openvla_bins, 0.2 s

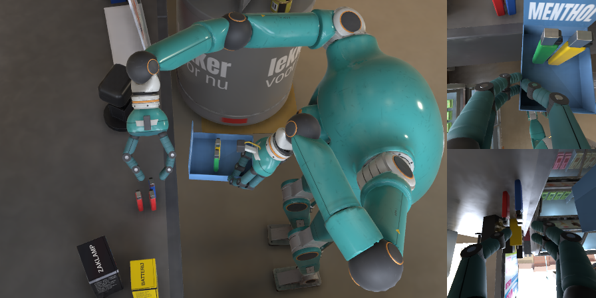R -161 54 1190, 6 99 15, 99 -8 12, 32, tips 0 -25 146, 12 24 147, -12 24 147. L 31 63 1249, -56 43 71, 4 -84 54, 0, tips 0 7 145, 12 -7 146, -12 -7 146. Camera 1163, 7 -51 -86

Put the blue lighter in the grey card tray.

126 131 130 128 128 128 65 128 128 128 128 128 128 128 128 128 128 128 128 128 128 128 0 128 128 128 128 128 128 128 128 128
